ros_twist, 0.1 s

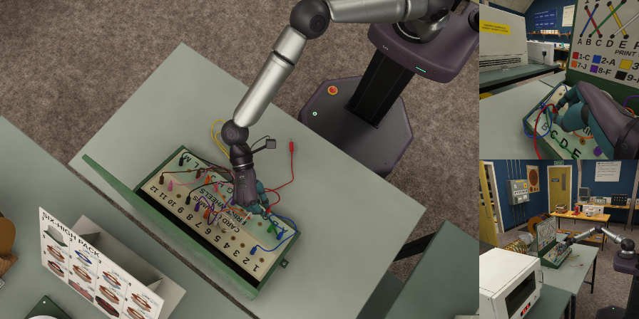R 738 -39 954, 3 64 -76, 89 34 32, 0, tips 15 36 124, 17 58 126, 6 45 63, -10 43 56, -22 41 51. Base. Camera 993 70 2192, -25 -20 -95, -60 80 -1

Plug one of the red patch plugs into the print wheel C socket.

twist: {linear: {x: 0.015, y: 0.001, z: -0.051}, angular: {x: 0.00, y: 0.00, z: 0.00}}
gripper: {position: 0.000}
thumb: {thumb_x: 0.000, thumb_y: 0.000, thumb_z: 0.000}
index: {index_x: 0.000, index_y: 0.000, index_z: 0.000}
middle: {middle_x: 0.000, middle_y: 0.000, middle_z: 0.000}
ring: {ring_x: 0.000, ring_y: 0.000, ring_z: 0.000}
little: {little_x: 0.000, little_y: 0.000, little_z: 0.000}
cmd_vel: {linear: {x: 0.000, y: 0.000}, angular: {z: 0.00}}
